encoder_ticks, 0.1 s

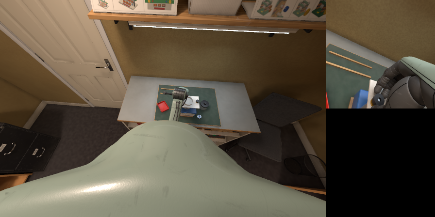R joints 11 6 115 -7 -85 10, 583 -105 180, 0 1 -100, 92 -39 0, 25, tips 20 34 149, 31 78 150, 8 79 150, -13 48 78. Torso joints 833. Camera 94 3 915, 47 2 -88, 4 -100 0
2177,2112,3360,1971,1085,2166,25,20,34,149,31,78,150,8,79,150,-13,48,78,833

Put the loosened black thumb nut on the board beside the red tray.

2114,2126,3342,1821,1040,2378,25,19,34,149,31,77,150,8,79,150,-13,48,78,833
